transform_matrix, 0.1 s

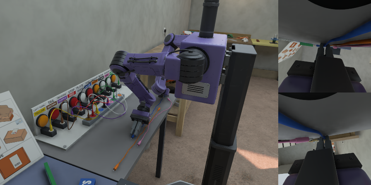R 301 -387 19, -1 -84 -55, 100 -2 0, 8. L 309 163 19, 1 84 -55, -100 2 0, 9. Base. Camera -29 1000 634, 33 -86 -40, -93 -37 4
right matrix: 0.011 1.000 -0.011 0.301 0.545 -0.016 -0.838 -0.387 -0.838 0.003 -0.545 0.019; gripper: 0.008
left matrix: -0.007 -1.000 0.013 0.309 -0.545 0.015 0.838 0.163 -0.838 -0.001 -0.545 0.019; gripper: 0.009
base: 0.000 0.000 0.000

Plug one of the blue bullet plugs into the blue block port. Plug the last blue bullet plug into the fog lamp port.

right matrix: 0.047 0.999 -0.019 0.305 0.588 -0.043 -0.808 -0.379 -0.808 0.027 -0.589 0.040; gripper: 0.000
left matrix: 0.029 -1.000 0.007 0.311 -0.588 -0.012 0.809 0.159 -0.809 -0.028 -0.588 0.034; gripper: 0.000
